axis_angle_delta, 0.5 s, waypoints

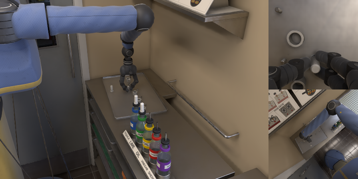R 700 136 36, 1 0 -100, -98 18 -1, 4, tips 0 -15 177, 15 12 178, -15 11 179. Base. Camera 197 -1327 919, 30 81 -50, 94 -35 0

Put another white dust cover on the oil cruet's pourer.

position: 0.0 -0.1 1.1; rotation: -0.70 0.71 -0.01 0.4; gripper: 0.0; thumb: 0.0 0.5 -0.2; index: 0.0 -0.4 -0.2; middle: 0.0 -0.4 -0.2
